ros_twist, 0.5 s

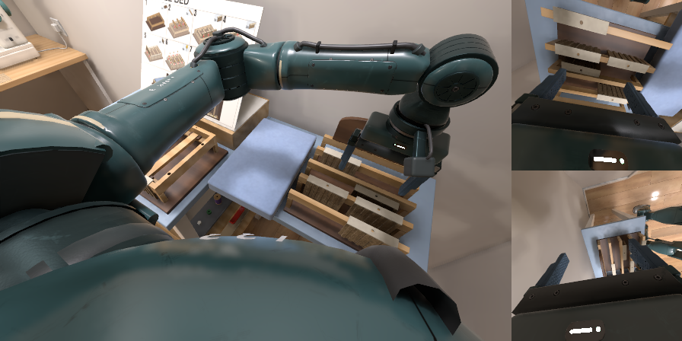R 548 -258 350, 0 -1 -100, -100 0 0, 110. L 421 -33 146, 5 0 -100, 3 100 0, 106. Base. Head 31 52. Camera 94 39 465, 53 32 -78, 52 -85 0

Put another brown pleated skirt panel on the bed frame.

right_twist: {linear: {x: 0.000, y: 0.000, z: 0.000}, angular: {x: 0.00, y: 0.00, z: 0.00}}
right_gripper: {position: 0.110}
left_twist: {linear: {x: 0.013, y: -0.058, z: -0.070}, angular: {x: 0.00, y: 0.00, z: -0.02}}
left_gripper: {position: 0.106}
cmd_vel: {linear: {x: 0.000, y: 0.000}, angular: {z: 0.000}}
head: {pan: 0.00, tilt: 0.00}
